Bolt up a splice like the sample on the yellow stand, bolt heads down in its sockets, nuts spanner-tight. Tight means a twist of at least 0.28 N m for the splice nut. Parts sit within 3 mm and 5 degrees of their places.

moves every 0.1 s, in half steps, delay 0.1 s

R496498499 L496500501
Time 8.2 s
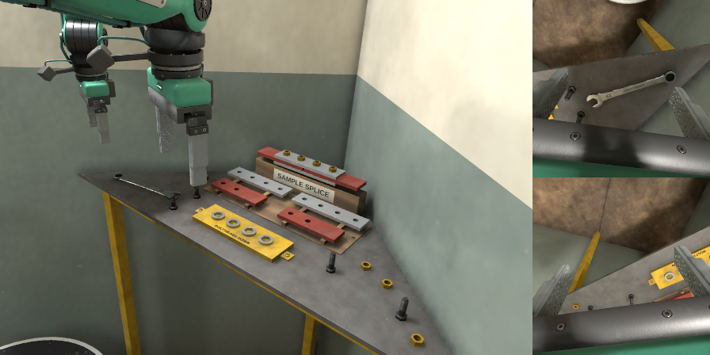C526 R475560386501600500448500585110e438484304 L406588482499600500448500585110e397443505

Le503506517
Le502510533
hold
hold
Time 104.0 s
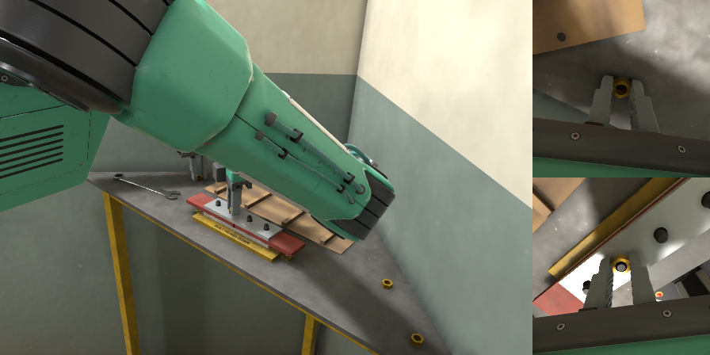C526 R489623459500600500528500404018e534565376 L460634520501600500412501453019e375545496

R502498497500526500500
hold
hold
R501498498500500500500
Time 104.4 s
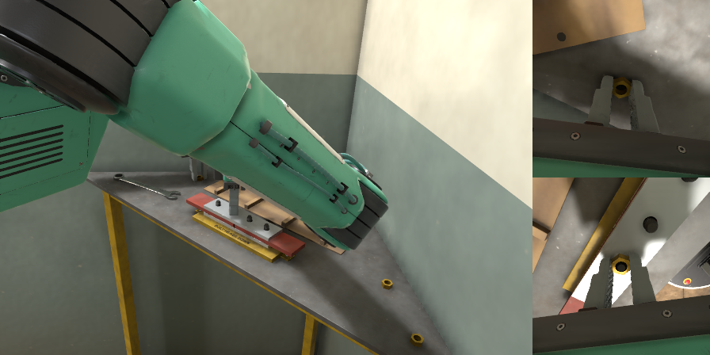C526 R489623459500600500507500400018e532568375 L460634520501600500412501453019e375545496

hold
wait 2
R502498497500498500514 L500476496502496501500
R502494497 L503452490502486501500
R502476497 L510438471500456500500
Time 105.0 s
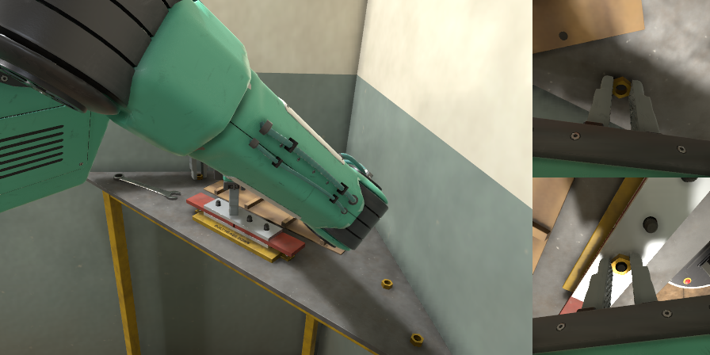C526 R490622459500600500507500400030e532568375 L460631519500600501413501451019e375544497

R505456491500494500536 L519440448498426499500
R534458474500476500500 L523458437499406502500
R567474458500456500500 L525478434499398502500
R587494447500446500500 L527490430500396500500
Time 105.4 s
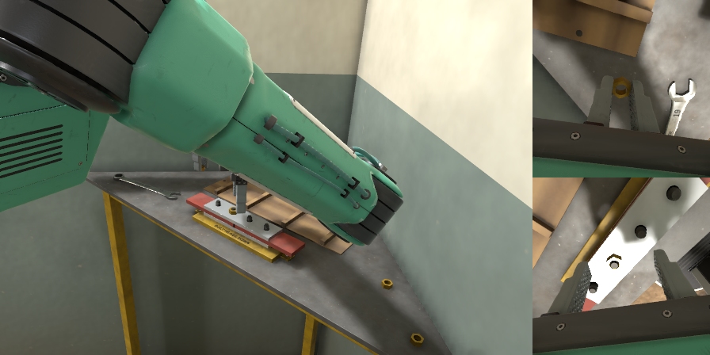C526 R495615455500600500519500402068e536565374 L464621509500600500453500412019e373542497

R595506442500442500500 L526492432500394500500
R593510441500440500500 L524494431500392500500
R593510441500440500500 L523492433500392500500
R592510443500440500500 L522494432500394500500
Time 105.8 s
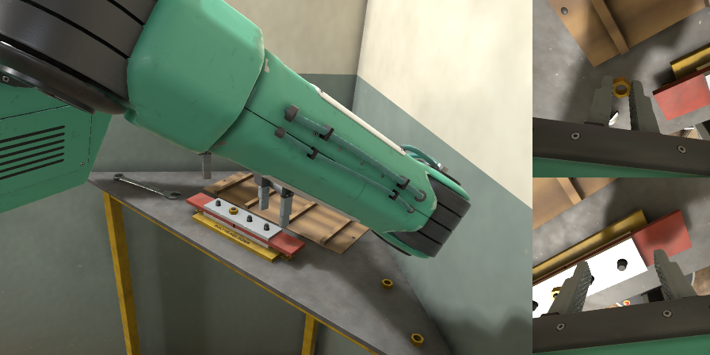C526 R512616445500600500554500416068e549558360 L468620496501600500520500402019e376548495

R592512443500440500500 L523494433500394500500
R594512444500440500500 L525494431500394500500
R595512442500440500500 L523494433501394503500
R593510441500440500500 L523494433501392503500
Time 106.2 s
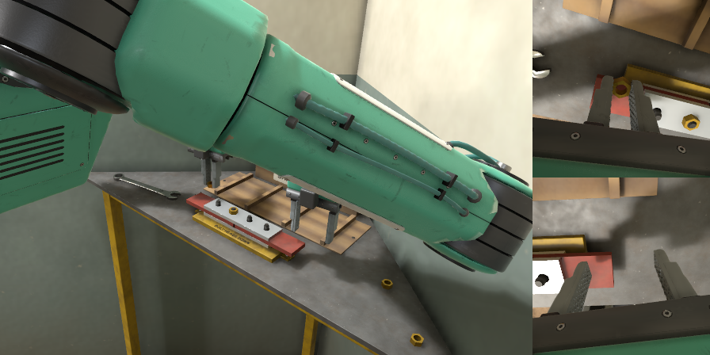C526 R532619432501600500585500448068e559551344 L473618482501600500584499445019e380556490

R592508443500440500500 L524494435500396500500
R592510443500440500500 L519496444500412500500
R590510446500442500500 L514496457500432500500
R576508454500450500500 L505496475500460500500
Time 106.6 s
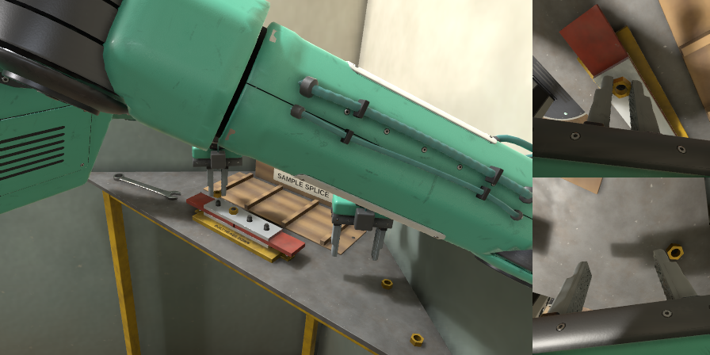C526 R555622418500600500600500496068e564544330 L479617467500600500598500522019e386566483

R558506465500460500500
R530502481500478500500
R507498492
hold
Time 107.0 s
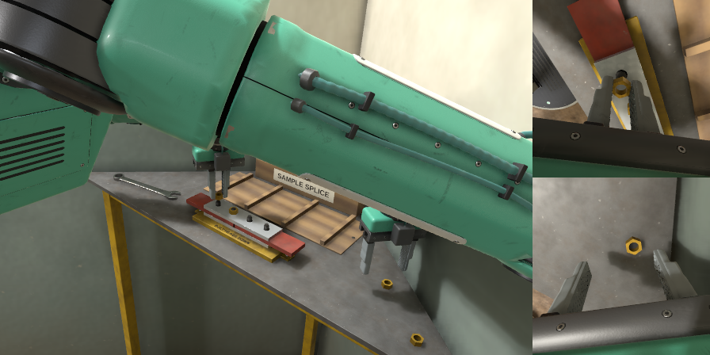C526 R566623412500600500598500519068e565540323 L480617465500600500594500533019e387568481

hold
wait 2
R497498501
R496498502 L497500501
R495498504 L495500501
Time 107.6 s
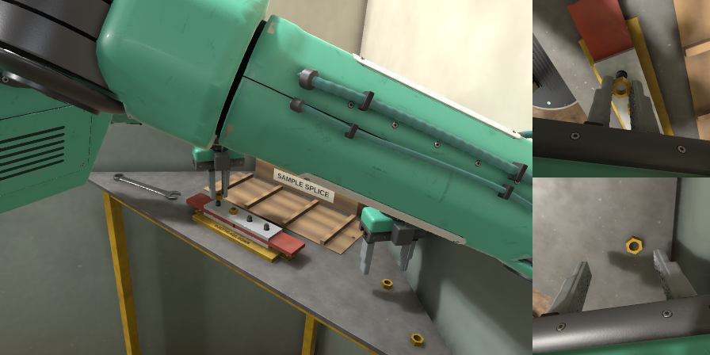C526 R566623412500600500598500519068e565540323 L479617466500600500594500533019e387568481

hold
hold
hold
L497502501
L499508502
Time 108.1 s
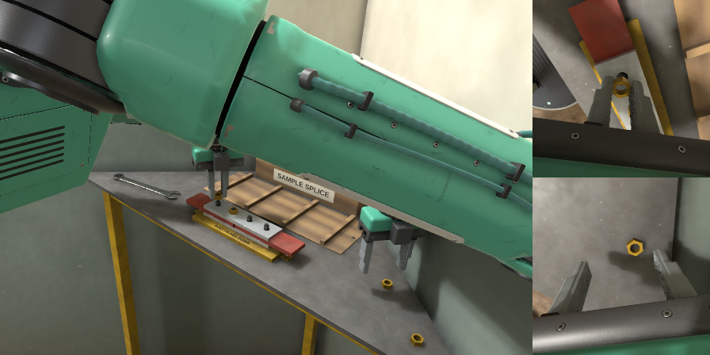C526 R565623412500600500598500519068e565540323 L479617466500600500594500533019e387568481

L499512502
L498512499
L498508499
L498506499
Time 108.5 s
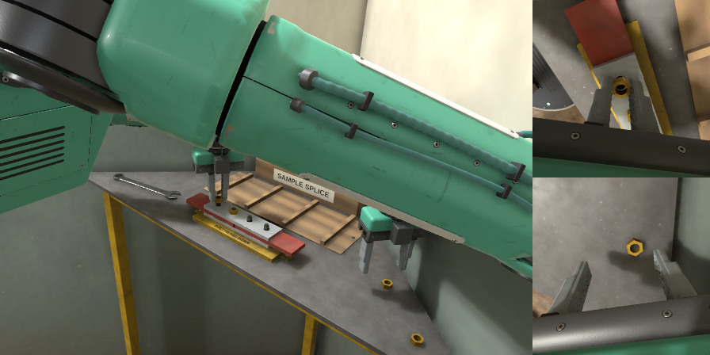C526 R565623412500600500598500519068e565540323 L479620466500600500594500533019e387569480

hold
hold
L497500501500546500500
L497500501500594500500
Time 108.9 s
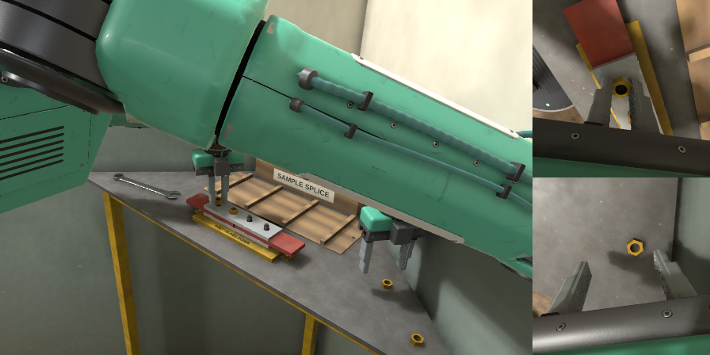C526 R565623412500600500598500519068e565540323 L479621466500600500594500533019e387569480

L497500501500612500500
L497500501500612500500
L497500501500612500500
L497500501500612500500
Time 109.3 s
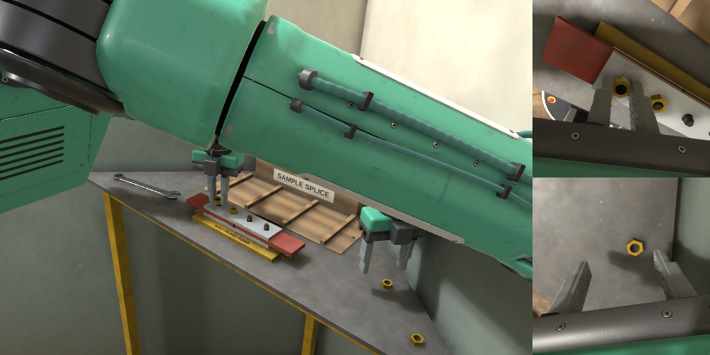C526 R565623412500600500598500519068e565540323 L479621466500600500591500459019e388562486

L497500501500614500500
L495500501500612500500
L495500501500612500500
L496500502500614500500
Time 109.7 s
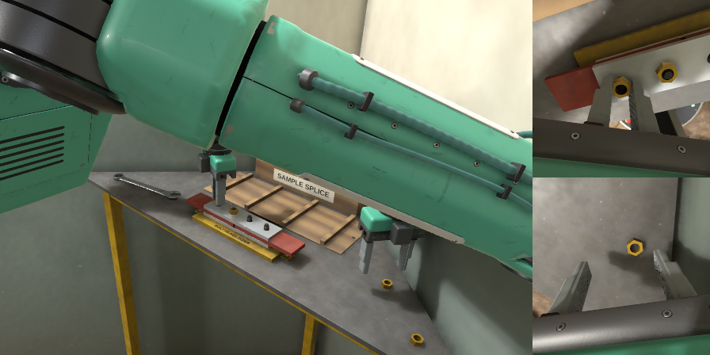C526 R565623412500600500598500519068e565540323 L479621466500600500540500409019e389554490

R496496500 L496500502500612500500
L496500502502612501500
R497498501 L496500502503614499500
L496498502500612500500
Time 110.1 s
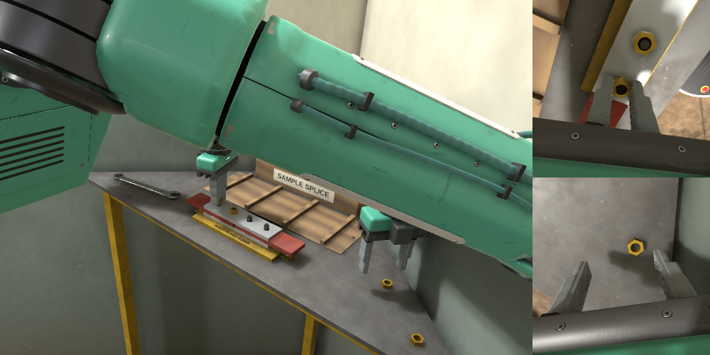C526 R565623412500600500598500519068e565540323 L479621466500600500450500414019e392548493

L496498502500612500500
L496498502502614501500
L496498502503612499500
L498498503500612500500
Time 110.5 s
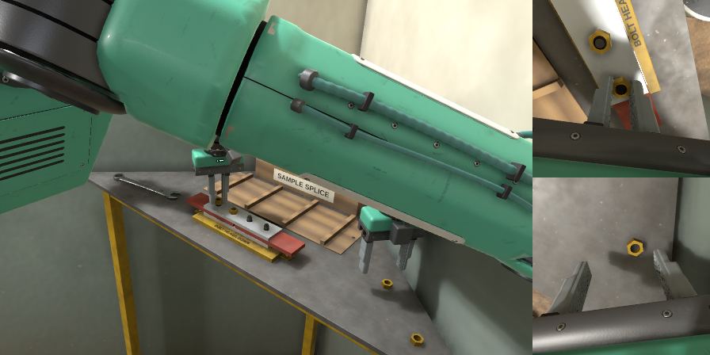C526 R565623412500600500598500519068e565540323 L479621466500600500402500480019e394541496

L498498503500614500500
L498498503502614501500
L498498503503612499500
L499498502503612499500
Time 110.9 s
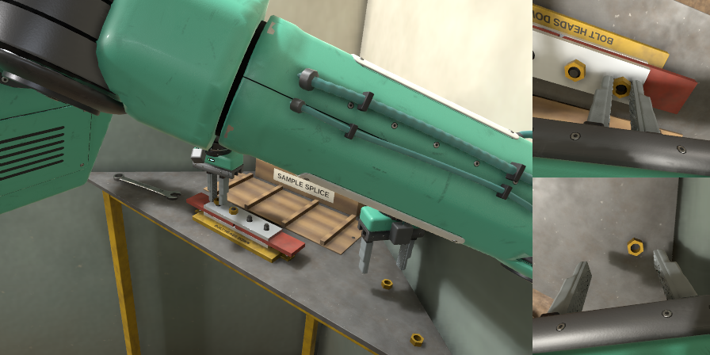C526 R565623412500600500598500519068e565540323 L479621466500600499420500559019e396536497

L499498502501612498500
L499498502500606500500
L499498502502566501500
L499498502503524499500
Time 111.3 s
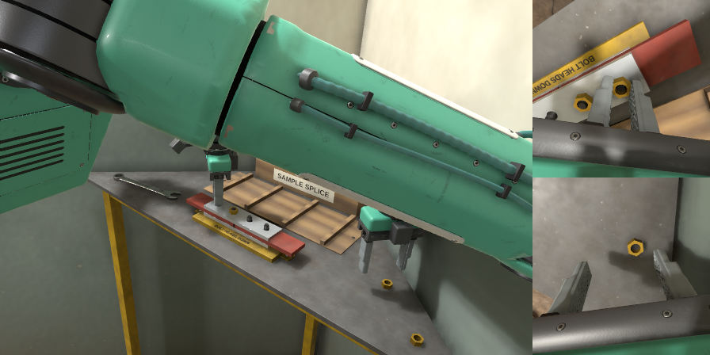C526 R565623412500600500598500519068e565540323 L479621466500600499479501598019e399531498

hold
hold
L499498502500500500511
hold
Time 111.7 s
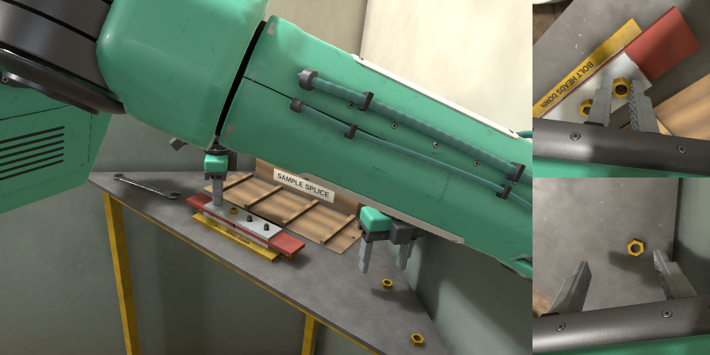C526 R565623412500600500598500519068e565540323 L479621466500600500499500600019e399530498

hold
hold
L497498498500472500500
L497498498500426500500
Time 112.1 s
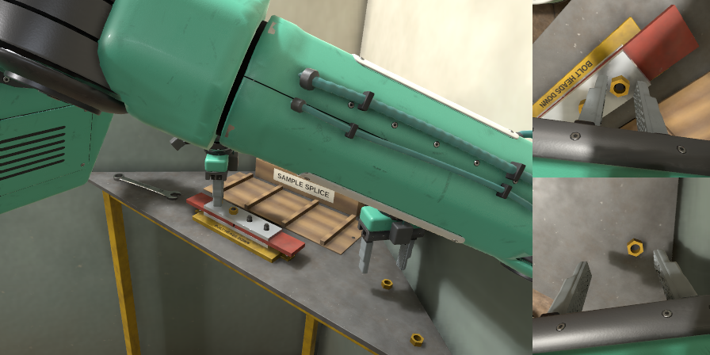C526 R565623413500600500598500519068e565540323 L479621466500600500499500600030e399530498

L498500499500394500500
L497500501502384501500
L497498501502384501500
L498498499501384498500e491520495
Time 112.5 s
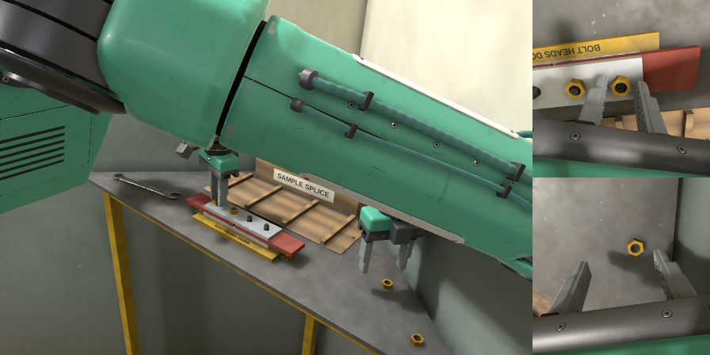C526 R565623412500600500598500519068e565540323 L479621466500600500437500577030e397534498

L497500498501382498500
L498498499500382500500
L498498499500384500500
L498498499501384498500
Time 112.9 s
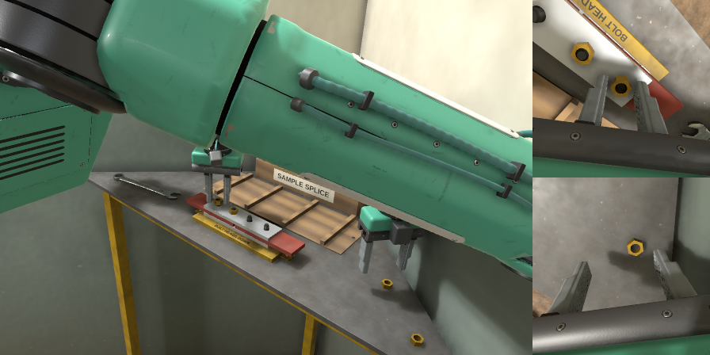C526 R565623412500600500598500519068e565540323 L479621466500600500400500501030e395539496

L497500498500382500500
L497500498500382500500
L497500501500382500500
L497498501503382499500
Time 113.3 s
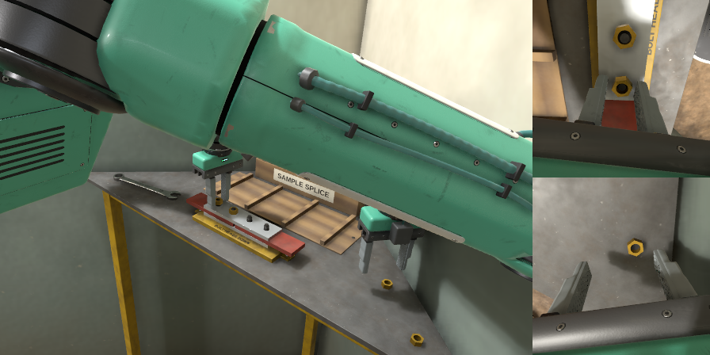C526 R565623412500600500598500519068e565540323 L479621466500600500435500424030e392546494

L498498499502384501500
L498498499500384500500
L498500499501382498500
L497500498501382498500
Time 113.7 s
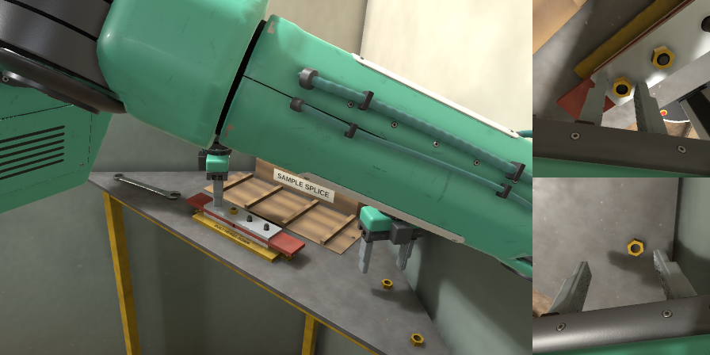C526 R565623412500600500598500519068e565540323 L479621466500600500516500401030e390553491

L497500498500384500500
L498498499500384500500
L498498499502382501500
L498498499502382501500
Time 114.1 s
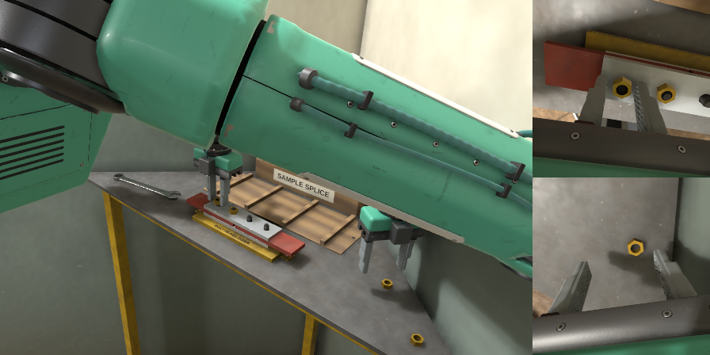C526 R565623412500600500598500519068e565540323 L479621466500600500586499448030e388561486

L498500499500384500500
L498500499500384500500
L497500498500410500486
L496498500502456501500
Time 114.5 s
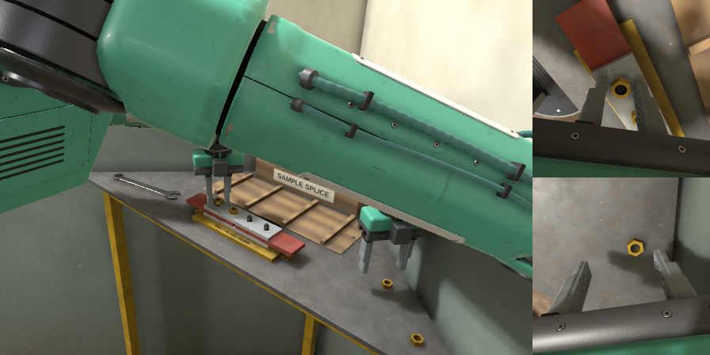C526 R565623412500600500598500519068e565540323 L479621466500600500594500533030e387569480

hold
hold
L497498501500526500496
L497498501500570500500
